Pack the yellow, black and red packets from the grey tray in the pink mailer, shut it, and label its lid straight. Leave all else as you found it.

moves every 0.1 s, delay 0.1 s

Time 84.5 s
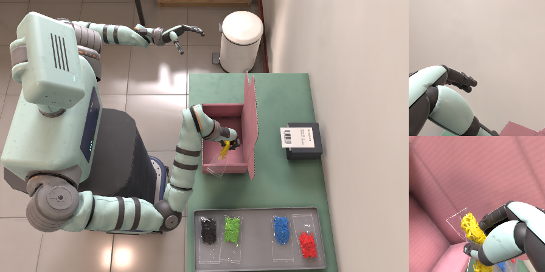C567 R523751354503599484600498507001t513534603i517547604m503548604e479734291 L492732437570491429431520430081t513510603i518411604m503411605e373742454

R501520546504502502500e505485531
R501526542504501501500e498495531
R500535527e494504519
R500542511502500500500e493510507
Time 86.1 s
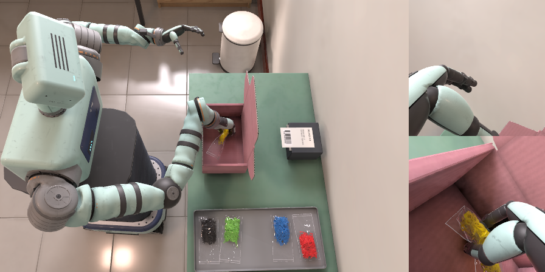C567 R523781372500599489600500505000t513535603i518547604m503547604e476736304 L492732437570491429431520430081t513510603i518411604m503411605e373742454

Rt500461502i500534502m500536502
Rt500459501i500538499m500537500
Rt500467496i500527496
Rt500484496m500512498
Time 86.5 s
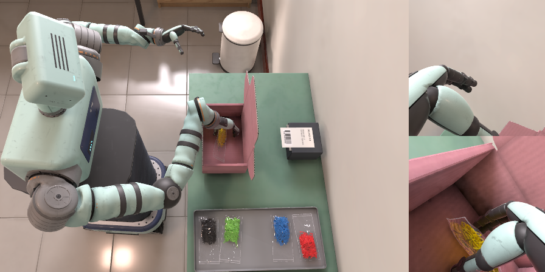C567 R523781372500599489600500505076t513496605i518585605m503585607e476736304 L492732437570491429431520430081t513510603i518411604m503411605e373742454

R499499499t500493498i500504499
Rm500502499
hold
hold
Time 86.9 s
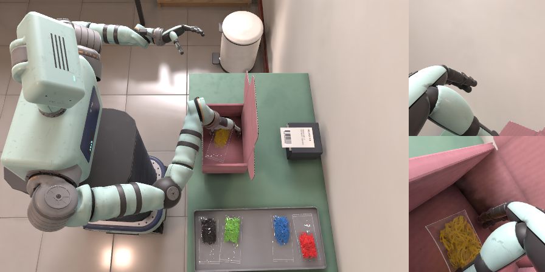C567 R523781372500599489600500505081t513489603i518589604m503590605e476736304 L492732437570491429431520430081t513510603i518411604m503411605e373742454

R499498499
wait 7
R498491499
R496479499
R495467499
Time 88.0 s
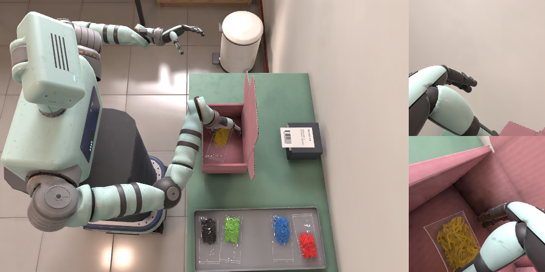C567 R523777372500599489600500505081t513489603i518589604m503590605e477735304 L492732437570491429431520430081t513510603i518411604m503411605e373742454

R493458499
R492454492e506492495
R491454480500500500500e508491485
R492460467500499500500e512485470
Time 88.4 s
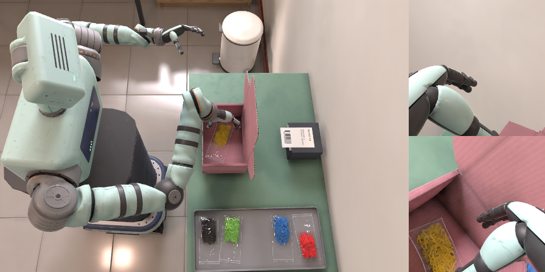C567 R520758368500599490600500505081t513489603i518589604m503590605e479732300 L492732438570491429431520430081t513510603i518411604m503411605e373742454

R492466458e515477457
R492472452500499501500e510481454
R493477449499499502500
R494483448497499501500
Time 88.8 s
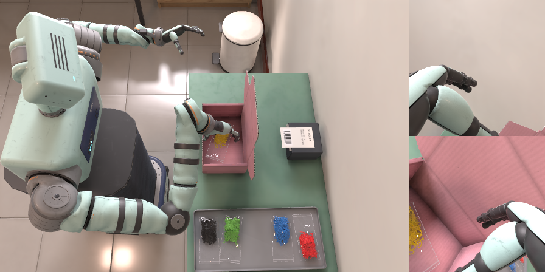C567 R517745345501599490600500507081t513489603i518589604m503590605e483725280 L492732437570491429431520430081t513510603i518411604m503411605e373742454

R494489447495499501500
R494499447493499501500
R495508447491499501500e484505460
R494514448490499501500e480510463
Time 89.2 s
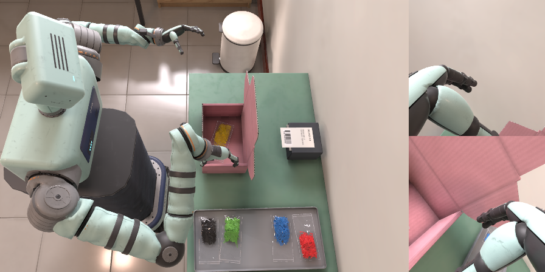C567 R515746322501598479600501509081t513489603i518589604m503590605e479725261 L492732437570491429431520430081t513510603i518411604m503411605e373742455

R493517449490500500500e477510464
R491519449491501500500e473509464
R490519449492501500500e470509464
R489519450493502499500
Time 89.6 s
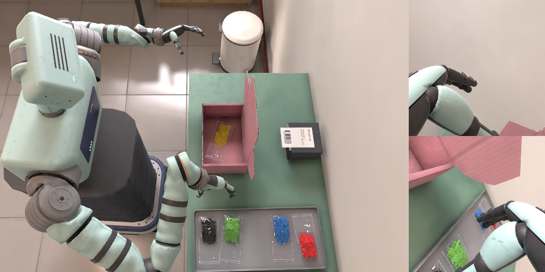C567 R512753302502595469600501509081t513489603i518589604m503590605e467729244 L492732437570491429431520430081t513510603i518411604m503411605e373742455

R489521452494502499500
R492523463496502500500e468509477
R495526477498501500500e475513489
R498521489e486509495
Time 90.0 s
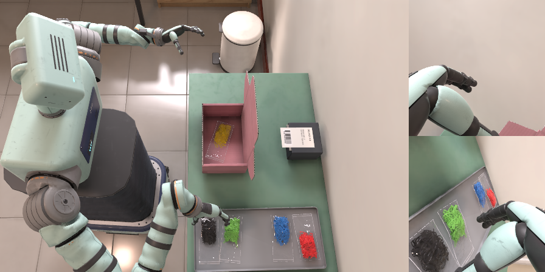C567 R509764286502593463600500506081t513489603i518589604m503590605e454733234 L491732437570491429431521430081t513510603i518411604m503411605e373742455

R499509497499500500500e496503499
R499501500
hold
Rt500501500m500499500
R498506500500501500500t500506501i500494501m500493500
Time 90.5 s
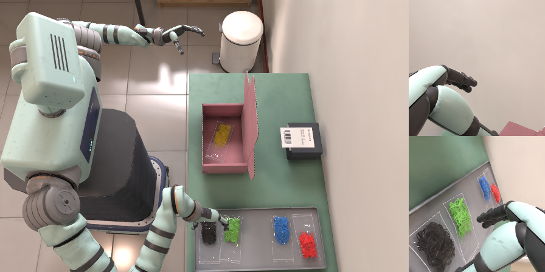C567 R509767285502593462600500506081t513490603i518589604m503590605e452734233 L492732437570491429431520430081t513510603i518411604m503411605e373742455

R498517500500502499500t500509501i500489501m500489500
R498522500500503499500t500508501i500494501m500495500
R497521499501503500500t500506500i500496500m500495500
R498518499t500505501i500498500m500498500
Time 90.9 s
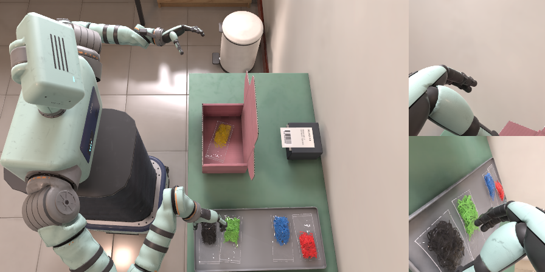C567 R509774285501593462600500503070t513498604i518581606m503581605e450738235 L492732437570491429431520430081t513510603i518411604m503411605e373742455

R499515498t500512501i500492501m500495500
R499509498t500502500i500501500m500499500
Rt500498499i500501499m500499500
R499499500i500502499
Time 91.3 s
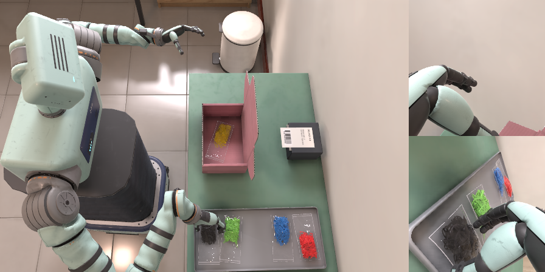C567 R509780284501593463600500502062t513504605i518578606m503578605e449739235 L492732437570491429431520430081t513510603i518411604m503411605e373742455

hold
hold
R499501499t500504500i500497500m500497500
R499503499t500507500i500494500m500495500
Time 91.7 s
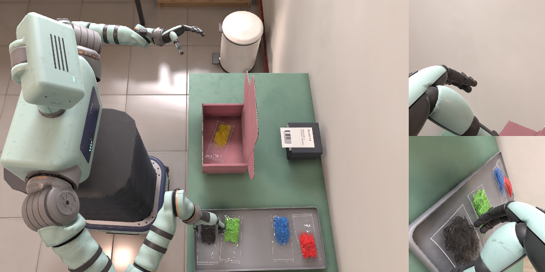C567 R509780285501593463600500502064t513501604i518578605m503578605e449739235 L492732437570491429431520430081t513510603i518411604m503411605e373742455

Rm500495500
Rt500506500i500494500m500495500
Rt500506500i500494500m500495500
Rm500495500
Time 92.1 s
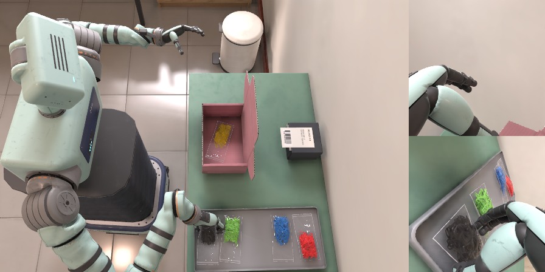C567 R509782284501593463600500502051t513508604i518571605m503572605e448739235 L492732437570491429431520430081t513510603i518411604m503411605e373742455

Rt500505500i500495500m500495500
Rt500504500i500495500m500495500
Rt500504500i500495500m500495500
Rt500504500i500495500m500495500
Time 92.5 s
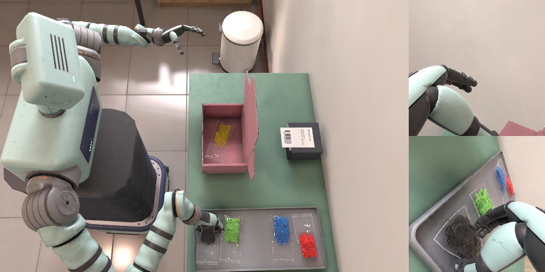C567 R509781284501593463600500502040t513513604i518565605m503565605e448739235 L492732437570491429431520430081t513510603i518411604m503411605e373742455

Rt500504500i500495500m500495500
Rt500504500i500495500m500495500
Rt500504500i500495500m500495500
Rt500504500i500495500m500495500
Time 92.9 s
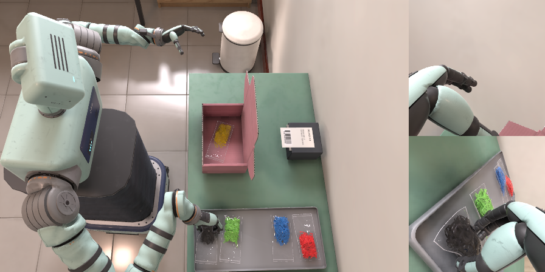C567 R509781284501593463600500502033t513516604i518561605m504560605e448739235 L492732437570491429431520430081t513510603i518411604m503411605e373742455

Rt500504500i500495500m500495500
Rt500505500i500494500m500495500
Rt500505500i500494500m500495500
Rt500505500i500494500m500495500
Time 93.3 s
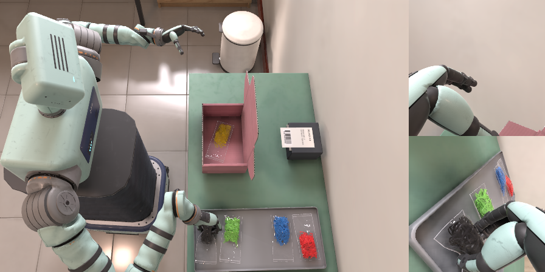C567 R509781284501593463600500502022t513520605i518555606m504554605e448739235 L492732437570491429431520430081t513510603i518411604m503411605e373742455

Rt500505500i500494500m500494500
Rt500506500i500493500m500494500
Rt500506500i500493500m500494500
Rt500506499i500492499m500494499
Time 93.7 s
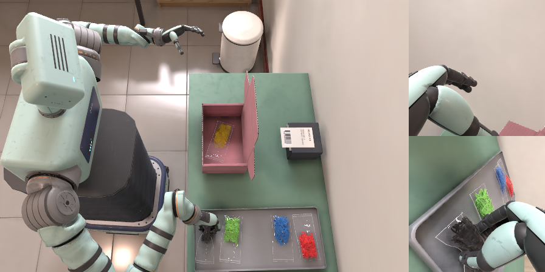C567 R509781284501593463600500502013t513524605i518549606m504549606e448739235 L492732437570491429431520430081t513510603i518411604m503411605e373742455

R499497500t500507499i500492498m500494499
Ri500493498m500494499
R499497500t500506500i500494499m500494500
R499497500t500501500m500494500
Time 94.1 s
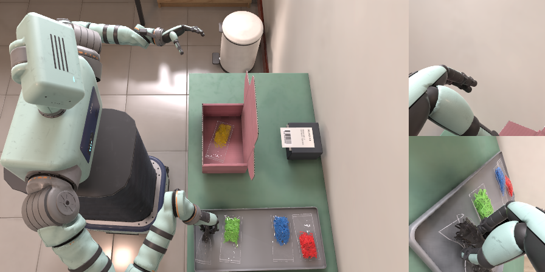C567 R509781284501593463600500502004t512527605i518543605m503544606e449739235 L492732437570491429431520430081t513510603i518411604m503411605e373742455

R500495500t501506498i499497499m500497498
R500493500t501515496i499493497m500494497
R499490501t502522493i498490496m501493496
R499486501t502523493i499489495
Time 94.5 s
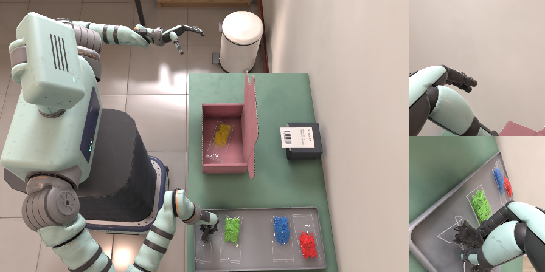C567 R509779285501593463600500502001t512527605i518540605m503541606e449739235 L492732437570491429431520430081t513510603i518411604m503411605e373742455

R499481502
R499477503
R499476503e509493501
R499478502
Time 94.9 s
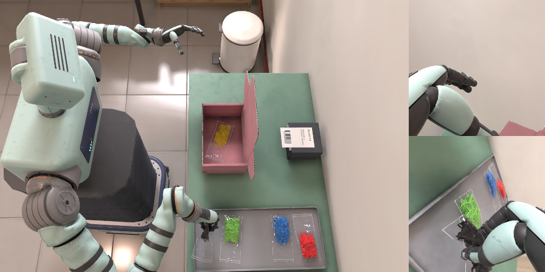C567 R509769286501593463600500503001t511528605i514541605m504541606e452737235 L492732437570491429431520430081t513510603i518411604m503411605e373742455

R499486501
hold
hold
hold
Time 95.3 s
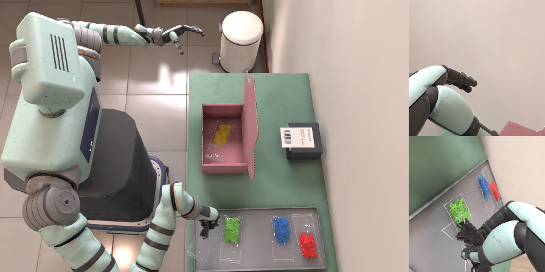C567 R509766286501593463600500502001t511528605i514541605m504541606e453736235 L492732437570491429431520430081t513510603i518411604m503411605e373742455

hold
hold
hold
hold
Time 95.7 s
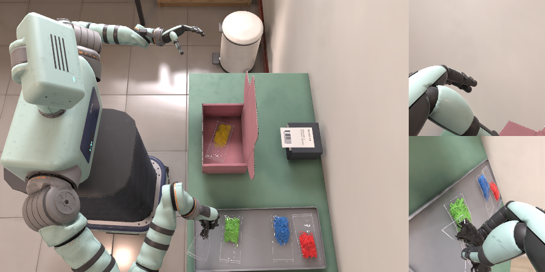C567 R509766286501593463600500502001t511528605i514541605m504541606e453736235 L492732437570491429431520430081t513510603i518411604m503411605e373742455

hold
hold
hold
hold
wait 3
